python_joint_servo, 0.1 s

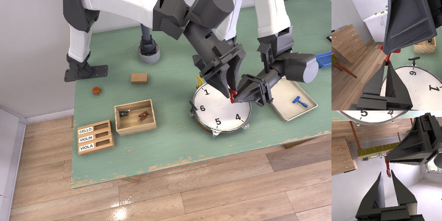R joints 67 33 65 18 122 20, 370 221 216, 79 49 -37, -49 87 10, 22. L joints -24 -8 140 8 18 101, 373 246 184, 56 -79 -24, -78 -41 -48, 9. Camera 596 39 612, -44 1 -90, 11 99 -4
right.servo_j([1.162, 0.581, 1.127, 0.312, 2.130, 0.354])
right.gripper.move(0.022)
left.servo_j([-0.413, -0.138, 2.452, 0.144, 0.316, 1.765])
left.gripper.move(0.009)

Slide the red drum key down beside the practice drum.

right.servo_j([1.165, 0.585, 1.120, 0.309, 2.116, 0.351])
right.gripper.move(0.000)
left.servo_j([-0.410, -0.137, 2.452, 0.143, 0.315, 1.768])
left.gripper.move(0.000)
